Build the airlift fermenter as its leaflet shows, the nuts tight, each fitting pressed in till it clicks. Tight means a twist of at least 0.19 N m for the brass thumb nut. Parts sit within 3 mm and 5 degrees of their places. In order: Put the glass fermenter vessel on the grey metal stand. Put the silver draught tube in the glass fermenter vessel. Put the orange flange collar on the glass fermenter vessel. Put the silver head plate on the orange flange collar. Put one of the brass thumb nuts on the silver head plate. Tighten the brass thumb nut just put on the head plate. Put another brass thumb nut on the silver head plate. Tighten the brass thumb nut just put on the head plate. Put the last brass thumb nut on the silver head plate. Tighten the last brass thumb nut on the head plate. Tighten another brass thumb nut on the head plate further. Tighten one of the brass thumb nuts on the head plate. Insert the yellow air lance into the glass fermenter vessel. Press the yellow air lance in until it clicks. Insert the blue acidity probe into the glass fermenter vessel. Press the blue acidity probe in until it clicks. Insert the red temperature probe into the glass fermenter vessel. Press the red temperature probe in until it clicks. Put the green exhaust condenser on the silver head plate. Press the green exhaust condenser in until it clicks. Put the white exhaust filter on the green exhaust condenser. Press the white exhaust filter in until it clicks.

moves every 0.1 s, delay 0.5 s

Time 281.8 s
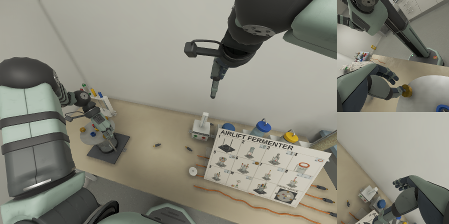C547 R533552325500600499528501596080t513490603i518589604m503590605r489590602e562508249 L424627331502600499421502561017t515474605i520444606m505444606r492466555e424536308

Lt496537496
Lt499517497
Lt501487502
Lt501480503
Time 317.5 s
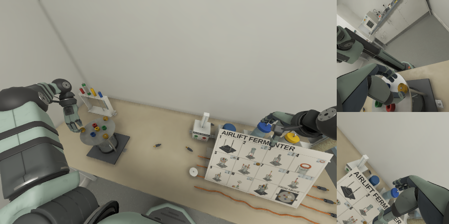C547 R586590309500600500528500596080t513490603i518589604m503590605r489590602e602522222 L386622340500600500458500591034t512484604i520438605m505437605r492466555e406552304

L522492497501468500500
L522492498501467500500
L522493498500467500500
L522493498500467500500
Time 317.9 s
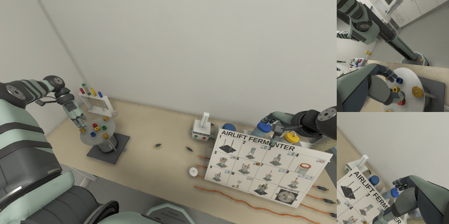C547 R586590309500600500528500596080t513490603i518589604m503590605r489590602e602522223 L394617340500600500425500566034t512484604i520438605m505437605r492466555e403544298

L522493497501467500500
L522493497501468500500e514476484
L521493498500468500500e524475492
L520493499500470500500e529476497
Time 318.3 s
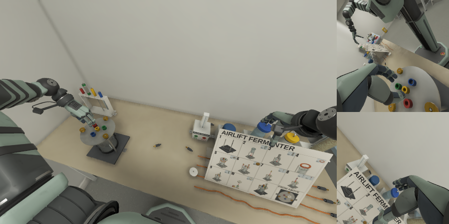C547 R586590309500600500528500596080t513490603i518589604m503590605r489590602e602522223 L403614339500600500403500524034t512484604i520438605m505437605r492466555e402534289

L519494499501473500500e530479498
L514495499501480500500e526485501
L509496498500486500500e520491503
L504498499e511496504
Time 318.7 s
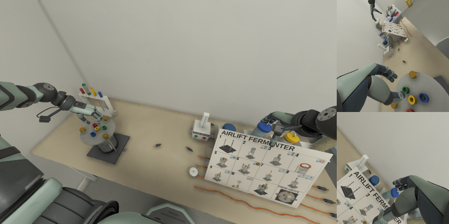C547 R586589309500600500528500596080t513490603i518589604m503590605r489590602e602522223 L412612339499600500403499477034t512484604i520438605m505437605r492466555e405524280

Le504499503
hold
hold
hold
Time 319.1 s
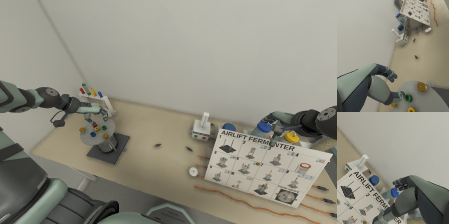C547 R586590309500600500528500596080t513490603i518589604m503590605r489590602e602522223 L420610339499600500418499443034t512484604i520438605m505437605r492466555e416516279

hold
hold
hold
hold
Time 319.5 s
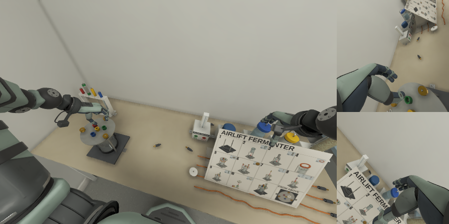C547 R586590309500600500528500596080t513490603i518589604m503590605r489590602e602522223 L421609339499600499422499438034t512484604i520438605m505437605r492466555e419514280

B500502500
B499508500
L499500499 B498518500
B497528500
B496537500
B495545500
B494552500
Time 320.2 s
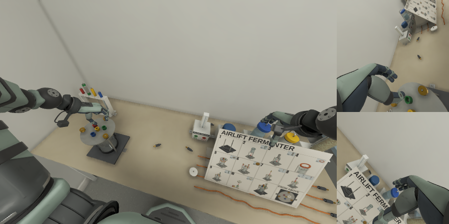C547 R586590309500600500528500596080t513490603i518589604m503590605r489590602e602522223 L421609339499600499422499438034t512484604i520438605m505437605r492466555e419515280

B494557500
B493561501
B493563501
B492565500
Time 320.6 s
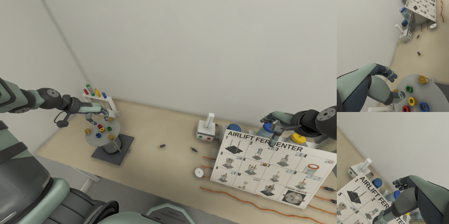C547 R585590309500600500528500596080t513490603i518589604m503590605r489590602e601522223 L420609339499600500422499438034t512484604i520438605m505437605r492466555e417515280

B493565500
B493564500
B493561501
B493556500
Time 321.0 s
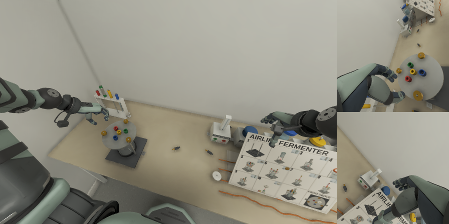C547 R586590309500600500528500596080t513490603i518589604m503590605r489590602e602522223 L420609339499600500422499438034t512484604i520438605m505437605r492466555e419515280

B494550500
B495543500
B496535500
B497527500
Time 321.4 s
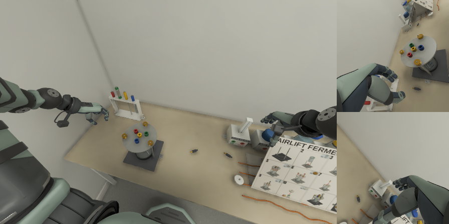C547 R586590309500600500528500596080t513490603i518589604m503590605r489590602e599522223 L421610339499600499422499438034t512484604i520438605m505437605r492466555e416515280

B499518500
hold
hold
hold
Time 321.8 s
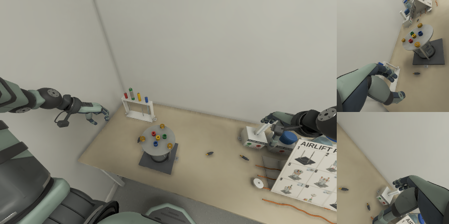C547 R587589309500600500528500596080t513490603i518589604m503590605r489590602e603522223 L421610339499600499421499438034t512484604i520438605m505437605r492466555e420515280

hold
hold
hold
hold
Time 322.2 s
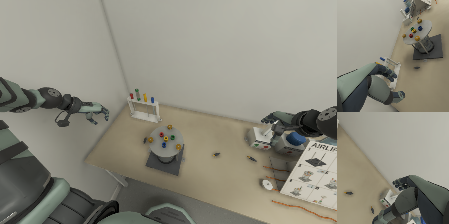C547 R587589309500600500528500596080t513490603i518589604m503590605r489590602e604522222 L421610339500600499421499438034t512484604i520438605m505437605r492466555e421514279

hold
hold
hold
Le495501497
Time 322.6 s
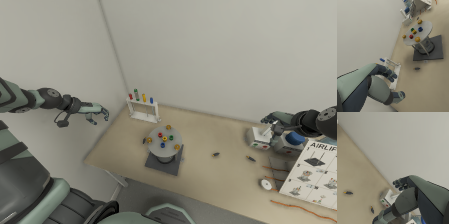C547 R586590309500600500528500596080t513490603i518589604m503590605r489590602e601522223 L420609339499600500422499438034t512484604i520438605m505437605r492466555e418515280

Le490501492
Lt500501500i500498500m500499500e487502489
L511502499500495500500e494499491
L527505501500488500500e507495496
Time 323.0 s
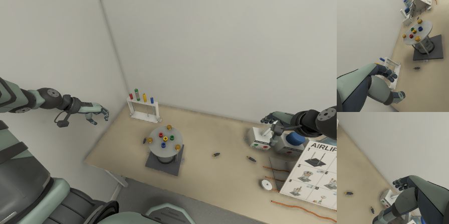C547 R586590309500600500528500596080t513490603i518589604m503590605r489590602e602522223 L421609339499600499422499438034t512484604i520438605m505437605r492466555e419515280

L543507503500482500500m500499500
L552509503500478500500
L556509503501476500500
L556509503501475500500
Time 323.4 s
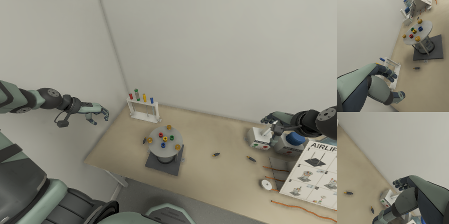C547 R586590309500600500528500596080t513490603i518589604m503590605r489590602e602522223 L421609339499600500422499438034t512484604i520438605m505437605r492466555e416515277

L556509504501475500500
L556510504501475500500
L556510504501476499500
L557510503500476499500
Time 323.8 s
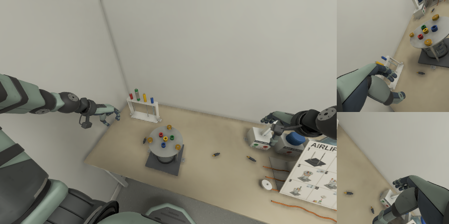C547 R586590309500600500528500596080t513490603i518589604m503590605r489590602e602522223 L439613340500600499442499419036t512485604i520436605m505436605r492466555e427511278

L557510504500475499500e571515495
L556511503501475499500e552517499
L553510503501476499500e533518507
L548509504501477499500e523519513
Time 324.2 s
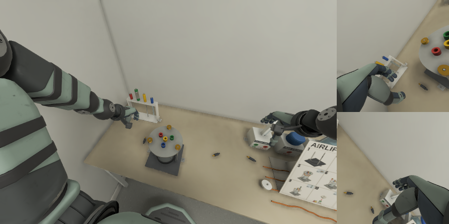C547 R586590309500600500528500596080t513490603i518589604m503590605r489590602e602522223 L459617342499600499469499405036t512485604i520436605m505436605r492466555e447509282

L537507503501482499500e515518515
L525504501501488500500e508514513
L512501500500494500500e503508509
hold
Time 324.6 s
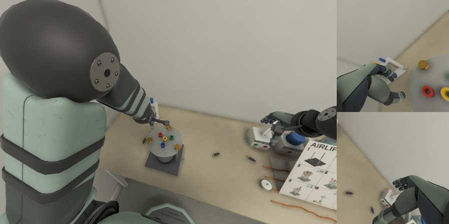C547 R586590309500600500528500596080t513490603i518589604m503590605r489590602e601522223 L482622343499600499503499400036t512485604i520436605m505436605r492466555e475514281

hold
L498500499
hold
hold
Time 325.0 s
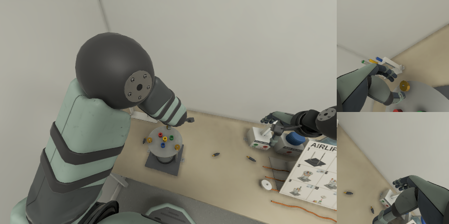C547 R586590309500600500528500596080t513490603i518589604m503590605r489590602e601522223 L499625344499600500529500404036t512485604i520436605m505436605r492466555e482521286

hold
hold
hold
hold
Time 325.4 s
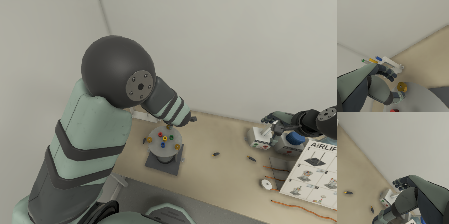C547 R586590309500600500528500596080t513490603i518589604m503590605r489590602e602522223 L500625345500600500531500405036t512485604i520436605m505436605r492466555e482521287

L497499500
hold
L497500500
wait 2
L498506499e498505509
L498513498e496510516
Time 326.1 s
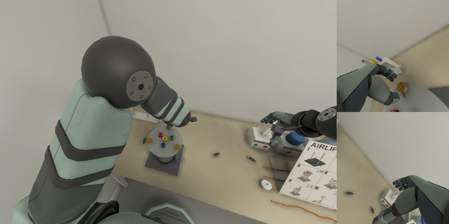C547 R586590309500600500528500596080t513490603i518589604m503590605r489590602e601522223 L500625345500600500530500405036t512485604i520436605m505436605r492466555e482521287

L498515499e497512517
L498512499e498510513
L499506499e499506508
hold
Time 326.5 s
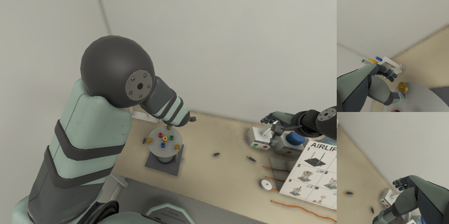C547 R586590309500600500528500596080t513490603i518589604m503590605r489590602e601522223 L499625345500600500530500405036t512485604i520436605m505436605r492466555e482521287

hold
Lt501498500i500502500m500502500
Lt501495500i500505500m500505500
Lm500505500
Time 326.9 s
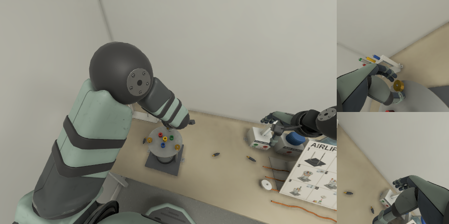C547 R586590309500600500528500596080t513490603i518589604m503590605r489590602e601522223 L499630345500600500530500405036t512485604i520436605m505436605r492466555e481525293

Lt500495500i500505500m500505500
Lt500496500i500505500m500505500
Lt500496500i500505500m500505500
Lt500496499i500501500m500502499
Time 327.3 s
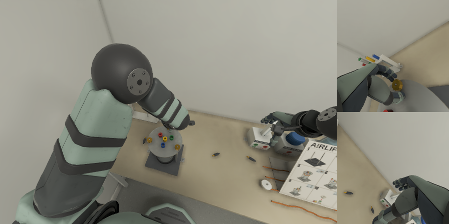C547 R586590309500600500528500596080t513490603i518589604m503590605r489590602e601522223 L499631345500600500530500405036t512485604i520436605m505436605r492466555e480525293

Lt501486496i499504498m500505497r500500498
Lt502477492i498509497m499509496
Lt503477491i499510496m499509496r500500497
L498499500501502500500t503475490i499511496m499510496
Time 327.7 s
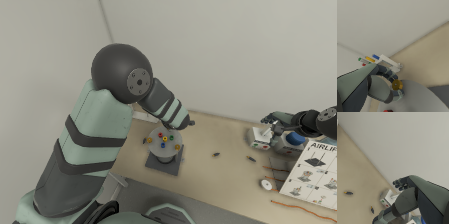C547 R586590309500600500528500596080t513490603i518589604m503590605r489590602e601522223 L499631345500600500530500405023t513479605i520444605m505444605r492466555e480525293

L498499501501512500500t504472488i499513495m500511495r500500498
L498499501500526500500t504471487i498514495r500500498
L499499501499539500500t504469486i498517495m500514494r500500498
L499500500500548500500r500500498
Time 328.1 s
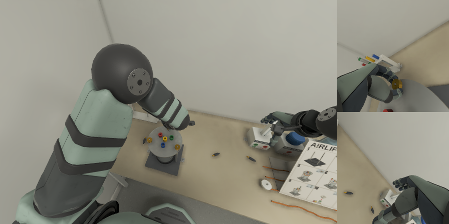C547 R586590309500600500528500596080t513490603i518589604m503590605r489590602e601522223 L499631344500600500530500405017t512476604i519445605m505447604r492466553e480525294

L499500500500551499500e450497516
L500500499500550499500t503475490i497512496m500510496r500499498
L500500499500551500500t502482494i497508497m500506498
L500500498500553500500t501488497i498506498m500503499r500499498
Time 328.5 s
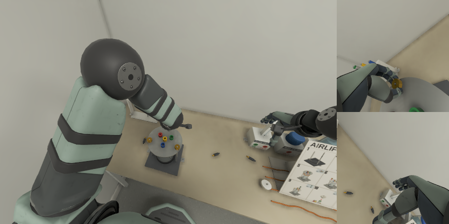C547 R586590309500600500528500596080t513490603i518589604m503590605r489590602e601522223 L499631345499600499498499400016t513475604i520446605m505447604r492466550e473523296

L500500498500555500500t501492498i499504499m500502499
L500501497500556500500t499493499i499504499m500501500r500499499
L500500497500556500500t499492498i499506499m500502500
L500500496500556500500t499485495i499510497m500505498
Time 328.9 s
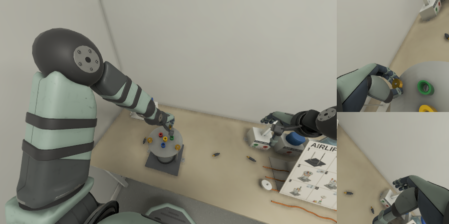C547 R586590309500600500528500596080t513490603i518589604m503590605r489590602e602522223 L500631345500600500433500426016t513476604i520446605m505448604r492465548e453523302

L500500496500555501500t499479492i499514495m500509496
L499500496499555501500
L499500495499556501500t498477491i498515495m500510496
L498500495499556501500t497475489i498516494m500510495
